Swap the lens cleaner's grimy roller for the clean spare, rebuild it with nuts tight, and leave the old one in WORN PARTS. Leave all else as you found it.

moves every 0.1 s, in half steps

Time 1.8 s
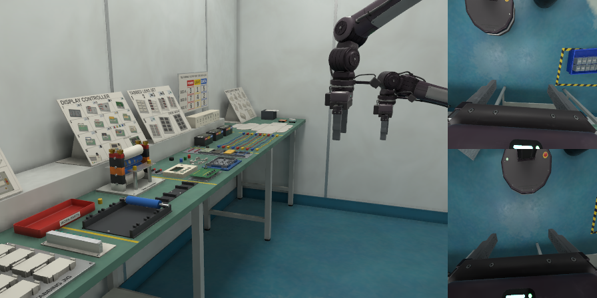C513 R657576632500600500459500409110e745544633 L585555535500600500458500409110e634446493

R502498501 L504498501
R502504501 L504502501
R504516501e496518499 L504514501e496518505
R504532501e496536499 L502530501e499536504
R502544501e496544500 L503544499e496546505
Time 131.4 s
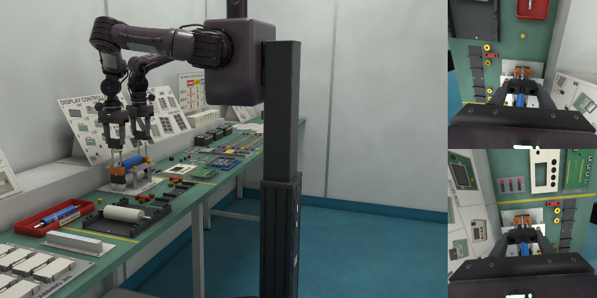C513 R412581668500600500593499463057e473484700 L395581626500600500407500538057e415481561

hold
hold
R503498499
hold
L503498499
L504498500
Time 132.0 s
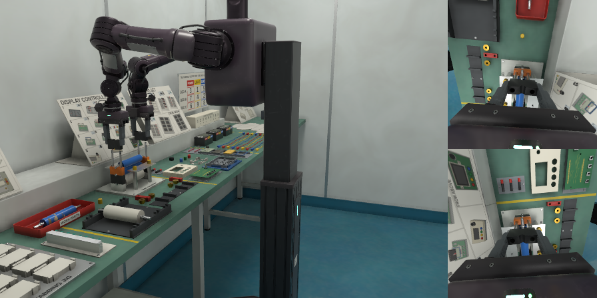C513 R411581668500600500593500463057e473484700 L394581626500600500407500538057e416481561

R504498501
L504498500
hold
hold
hold
R503500497 L501500498
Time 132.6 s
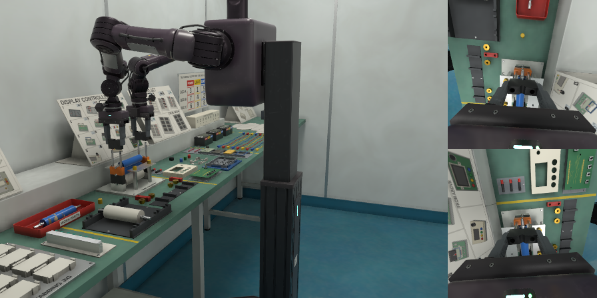C513 R412581668500600500593500463057e473484700 L395581627500600500407500538057e416481561

R503504497 L501504498
R503508497 L503508499
R503508497 L503508499
R503510497 L503508499
R503510499 L501510496
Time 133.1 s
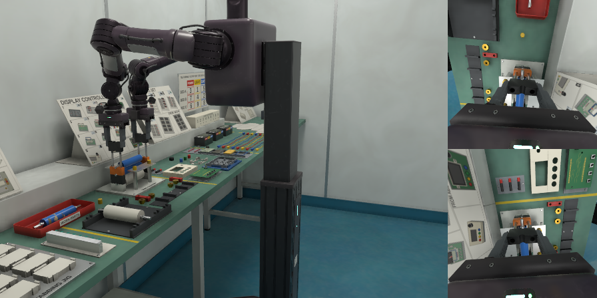C513 R412583668500600500593500463057e473486700 L395583627500600500407500538057e415483562

R503510499 L501510496
R503508499 L503510499502498501500
R503508499 L502508501
R501504503 L502502501500500500500
Re493498491 L502500501
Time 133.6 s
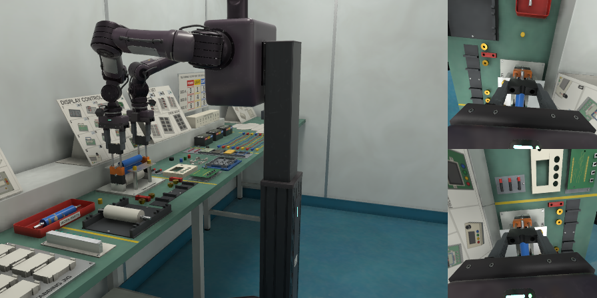C513 R412585668500600500593500463057e473487699 L395585627500600500407500537057e415484562

R503498497 L503500497
R503498493502500501500 L504500495
R500500494 L500502494
R498498499 L499500497
R504498501 L504498500
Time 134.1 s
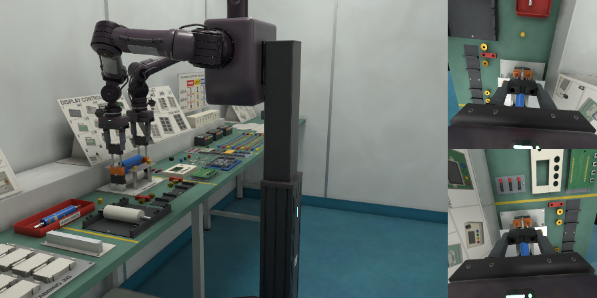C513 R412586668500600500593500463057e472486699 L395586626501600500407500537057e415484562

R508498501 L506498502
R504498500 L504498500
R501500498 L501500498
R501504498 L501504498
R503506499 L501506496
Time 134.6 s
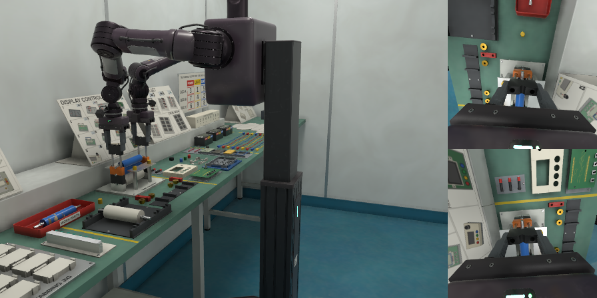C513 R412586668500600500593500463057e472487699 L395586627500600500407500537057e415485562

R503504499 L503504499
L503500499
hold
hold
R503514499 L503514499
R503532499 L503532499
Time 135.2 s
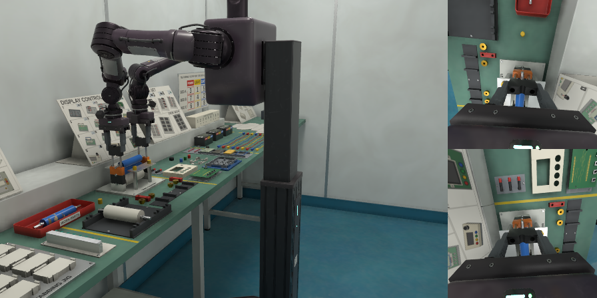C513 R412588668500600500593500463057e472488699 L395588627500600500407500537057e415486563

R502544501 L501544498
R500546500 L501548498
R503536499 L503536499
R503522497 L503520499
R503508499 L503508499
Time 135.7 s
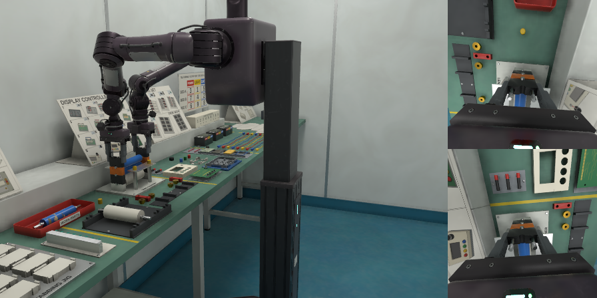C513 R412599668500600500593500463057e471494697 L395599627500600500407500537057e415492565

hold
hold
R503502499500500500513 L503500499500500500513
hold
hold
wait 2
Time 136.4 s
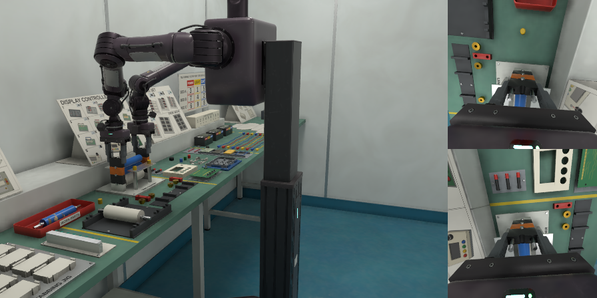C513 R412599668500600500593500463057e471494697 L395599627500600500407500537059e416492565

hold
L501500498
R503500499
R503494499 L501494496
R503476499 L503476497
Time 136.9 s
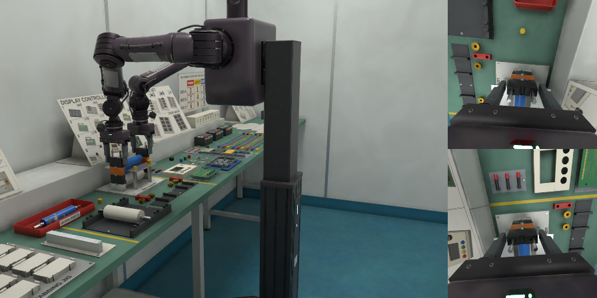C513 R412599668500600500593500463070e471494697 L395599627500600500407500537070e415492565

R503456499 L503456499
R503434499e504462506 L503436499
R504424500e505456504 L504424495e502456490
R511434504 L510434485500494500500e501458481
R519454511 L518454470500486500497
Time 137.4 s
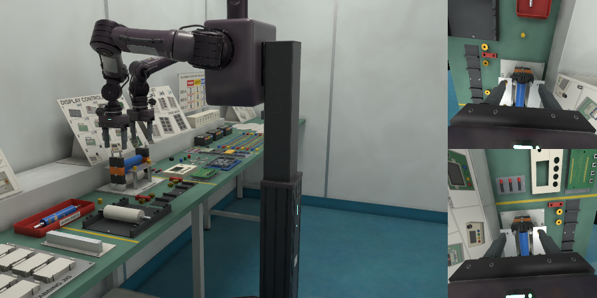C513 R412585668500600500593500463070e474485700 L395584626500600500407500537070e415483560

R530474522 L529476451500476500500
R541488534 L539494429500468500500
R552496543 L549502414501460498500
R560496546 L557504406501456498494
R550498538 L557504404498454499500
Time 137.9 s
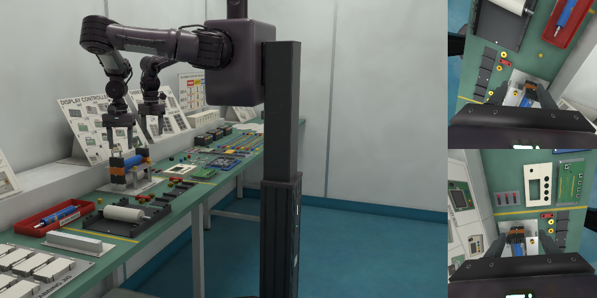C513 R424580678500600500593500463070e485482711 L406581606500600501400500504061e415483538

R533498525 L555506403498452499500e517508410
R517500513 L547518402500450500500e523512415
L536530403500446500497
L526546407501442498500
L516558412501440498500
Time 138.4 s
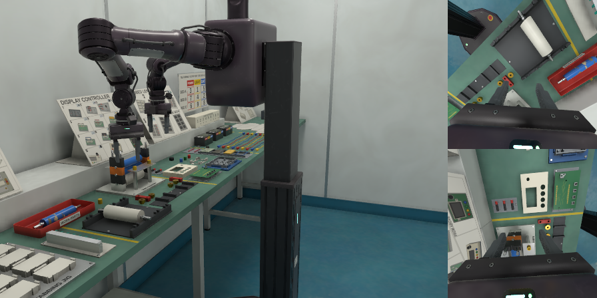C513 R428580682500600500593500463070e489483714 L418587580500600501411500455058e422488512

L511566414498440499500
L507572419498440499500
L503572422500442500500e535524453
L502570426500444500500e532520461
L503556441500454500500e526520471
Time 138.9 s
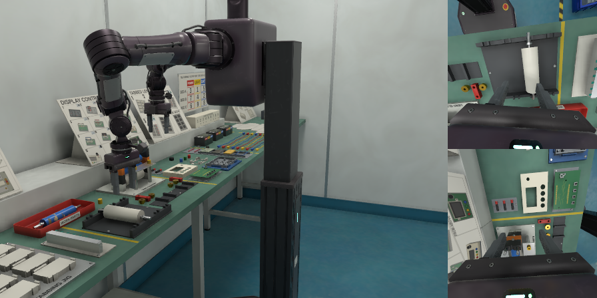C513 R428579682500600500593500463070e489482713 L419607558501600500449500414058e432496497

L503538458499468502500
L501516479499484502500
hold
L502498501
hold
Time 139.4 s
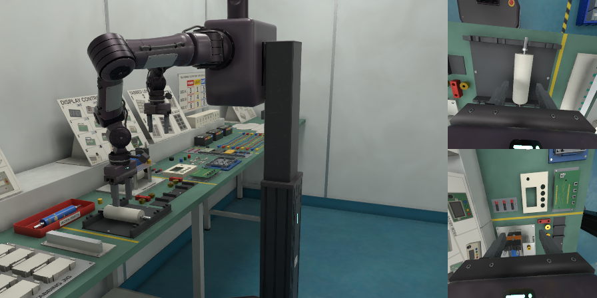C513 R428580682500600500593500463070e489482713 L419612552500600500463500407058e435498494

hold
hold
L504514501
L503532503
L501550503
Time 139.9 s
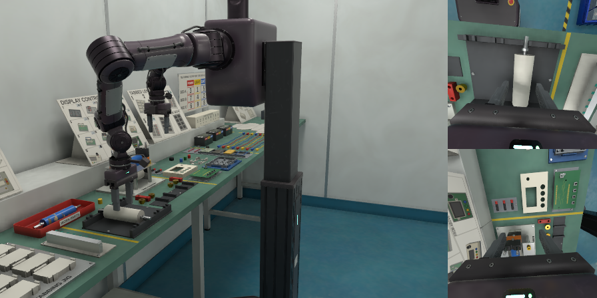C513 R428579682500600500593500463070e489482713 L419617552500600500462500407058e434499496

L501558503
L501548503e492532516
L502532501
R504498500 L503516499
L502504501
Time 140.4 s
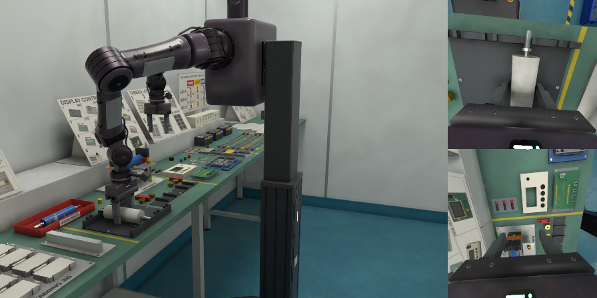C513 R428579682500600500593500463070e489482713 L419627552500600500462500407058e432506500

hold
L502498501500500500479
hold
hold
hold
hold
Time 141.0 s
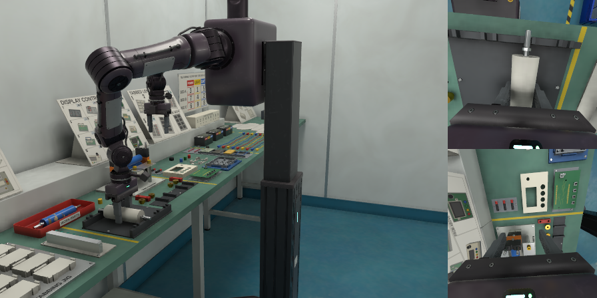C513 R428579682500600500593500463070e489482713 L419627552500600500462500407043e432506500

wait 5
L503498503
hold
hold
L503476503
L503454503
L502432507500502500500
L503420514500506500500
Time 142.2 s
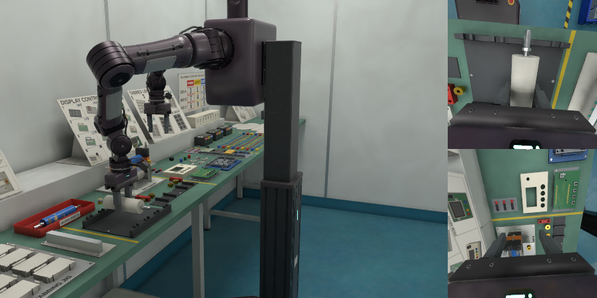C513 R428579682500600500593500463070e489482713 L419617553500600500461500408043e434502496

L503426537500516500500
L504438559500526500500
L504444576500532500500e455484552
L503444584500536500500
L504444587500540500500
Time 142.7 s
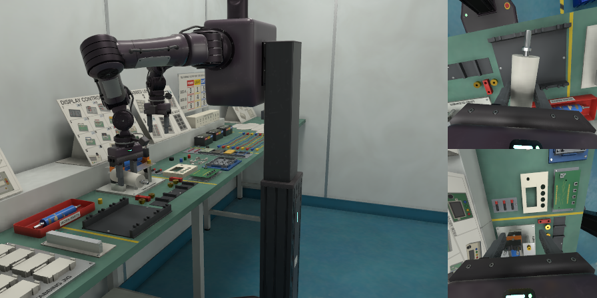C513 R428580682500600500593500463070e489482713 L419600572500600500437500422043e427498504

L506444588500540500500
L506444588500538500500
L506444588500538500500
L503448589500540500500e465476587
L497454593500542500500e472460592
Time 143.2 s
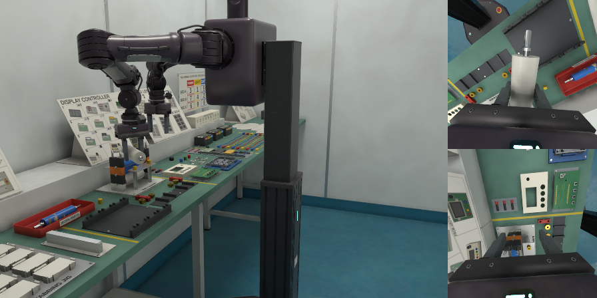C513 R428579682500600500593500463070e489482713 L420586596501600500412501452043e417493525

L488464594502544501500e481452602
L481472596501546503500
L475480595502548501500
L471490594500548500500
L467496594500548500500
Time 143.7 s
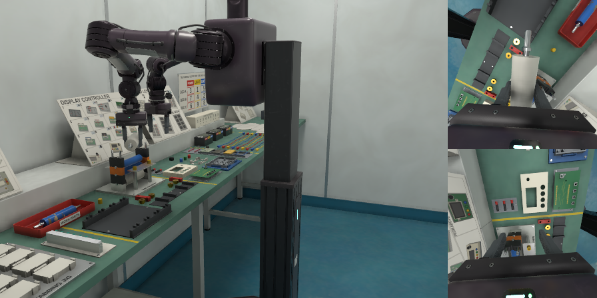C513 R428580682500600500593500463070e489482714 L413581623501600500400501495043e414485552

L466496592502548501500
L466496590501546503500e523494598
L468498584501544503500e529498599
L476504570502536501500e529506581
L482512547502526501500
